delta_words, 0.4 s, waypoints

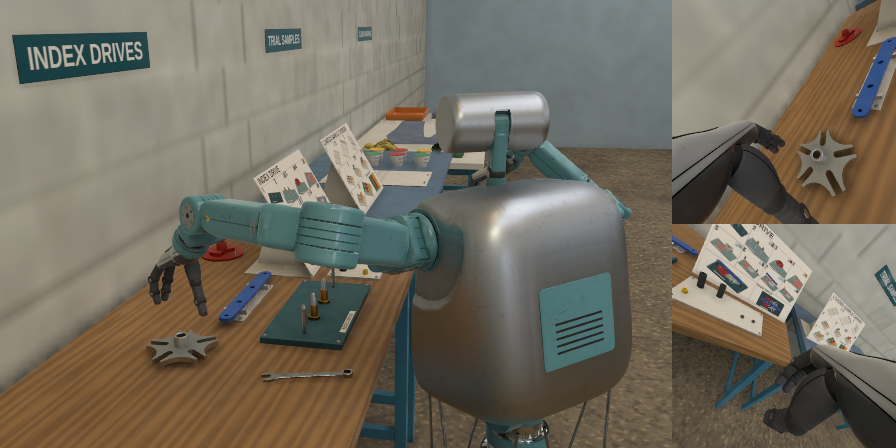R 402 486 1770, 0 100 0, -72 0 69, 34, tips 15 23 125, 24 72 126, 7 72 126. L -303 496 1153, 0 100 0, 80 0 -59, 96, tips 15 12 123, 23 -106 124, 6 -106 125. Base. Camera 632, -1 29 96, 100 2 0

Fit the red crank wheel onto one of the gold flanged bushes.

R down 1 tipaway 1t501500500i500500500 L right 0 tipaway 0t500500500i500500500m500500500 B509487407
